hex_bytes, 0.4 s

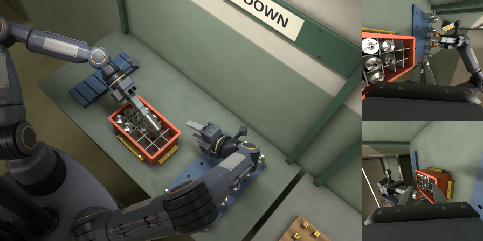R 64 969 507, -65 45 62, 33 89 -31, 50. L -98 949 560, 64 48 -61, 35 -88 -33, 9. Base. Camera 1138, 2 87 49, 100 -3 0

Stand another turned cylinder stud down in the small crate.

9A49926CF4467F48088C37697C8815B837FD812FF1800800800
